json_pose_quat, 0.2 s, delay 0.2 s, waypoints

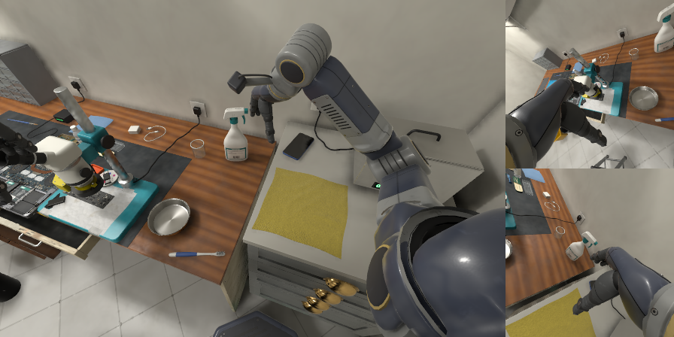R 519 -203 1154, 0 0 -100, 100 0 0, 96, tips 15 -12 123, 21 106 124, 4 106 125, -13 107 122, -28 104 102. L 466 274 1220, 0 0 -100, -100 0 0, 96, tips 15 12 123, 21 -106 124, 4 -106 125, -13 -107 122, -28 -104 102. Base. Head -20 49. Camera 107 -26 1495, 62 -22 -76, -34 -94 0
{"right": {"position": [0.519, -0.203, 1.154], "rotation": [0.001, -0.708, -0.707, 0.000], "gripper": 0.096, "thumb": [0.015, -0.012, 0.123], "index": [0.021, 0.106, 0.124], "middle": [0.004, 0.106, 0.125], "ring": [-0.013, 0.107, 0.122], "little": [-0.028, 0.104, 0.102]}, "left": {"position": [0.466, 0.274, 1.220], "rotation": [0.001, 0.707, -0.707, -0.001], "gripper": 0.096, "thumb": [0.015, 0.012, 0.123], "index": [0.021, -0.106, 0.124], "middle": [0.004, -0.106, 0.125], "ring": [-0.013, -0.107, 0.122], "little": [-0.028, -0.104, 0.102]}, "base": [0.000, 0.000, 0.000], "head": [-0.349, 0.855]}

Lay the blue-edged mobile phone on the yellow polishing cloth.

{"right": {"position": [0.519, -0.203, 1.153]}, "left": {"rotation": [0.001, 0.707, -0.707, 0.000], "gripper": 0.076, "index": [0.016, -0.106, 0.124], "middle": [0.005, -0.047, 0.093], "ring": [-0.011, -0.046, 0.100], "little": [-0.023, -0.058, 0.104]}, "base": [0.001, 0.000, 0.000], "head": [-0.341, 0.852]}
